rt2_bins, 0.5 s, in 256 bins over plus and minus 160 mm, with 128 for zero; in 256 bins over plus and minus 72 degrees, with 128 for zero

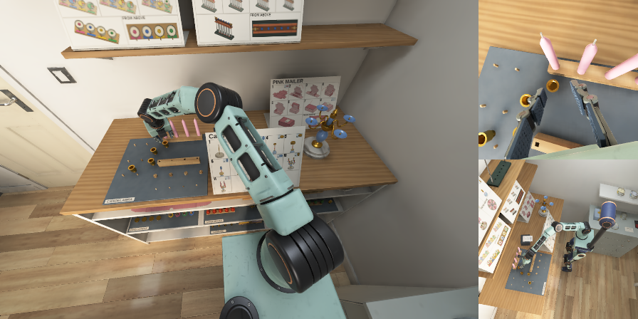R 653 454 99, 42 19 -89, 43 -90 1, 51. Base. Head -7 53. Camera -6 127 715, 60 -7 -80, -11 -99 0

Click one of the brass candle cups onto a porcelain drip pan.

0 129 137 123 128 128 130 161 128 128 128 128 128
